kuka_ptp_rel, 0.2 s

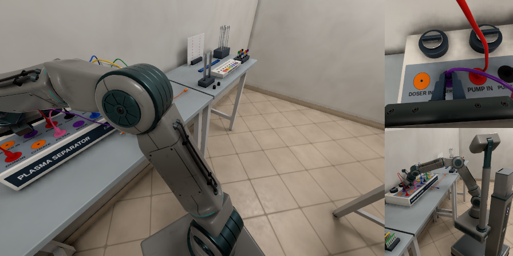R joints -21 24 31 81 -38 44 42, 571 421 112, 58 27 -77, 41 -91 -2, 11. Torso joints 285. Base. Camera -5 110 452, 64 -35 -69, -49 -87 0

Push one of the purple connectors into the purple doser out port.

PTP_REL {A1 -0.18, A2 0.27, A3 -0.34, A4 0.60, A5 -0.42, A6 -0.78, A7 0.52}
GRIP(0.0)
